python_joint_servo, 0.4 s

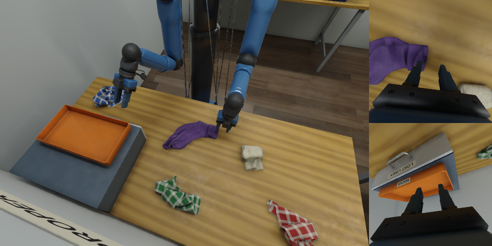R joints 46 -7 144 0 -98 0, 339 -487 256, 43 -44 -79, 72 69 0, 40. L joints -30 12 91 5 -102 7, 444 -16 58, -4 -8 -100, 40 91 -9, 43. Torso joints 728. Base. Camera 900 -262 885, -54 5 -84, 16 99 -4
right.servo_j([0.810, -0.124, 2.507, 0.003, -1.717, 0.000])
right.gripper.move(0.040)
left.servo_j([-0.522, 0.209, 1.592, 0.091, -1.789, 0.129])
left.gripper.move(0.043)
torso.move(0.728)
base.move(0.000, 0.000, 0.000)

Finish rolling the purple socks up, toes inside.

left.servo_j([-0.533, 0.210, 1.588, 0.096, -1.786, 0.141])
left.gripper.move(0.044)
